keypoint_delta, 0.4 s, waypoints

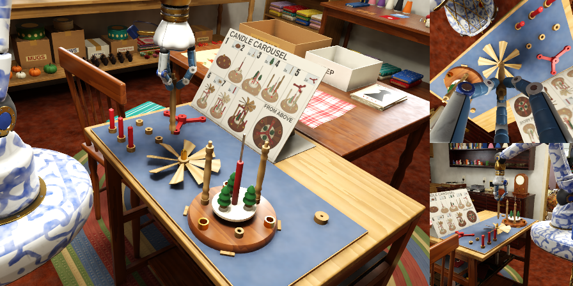R -68 356 835, 1 100 1, 47 -1 88, 9, tips 0 -13 146, 11 6 146, -11 7 146. Base. Camera 606, 4 52 85, 100 -9 0

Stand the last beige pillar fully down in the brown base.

R540487361502500502498501494t500518489i475487482m523485483 B500500500
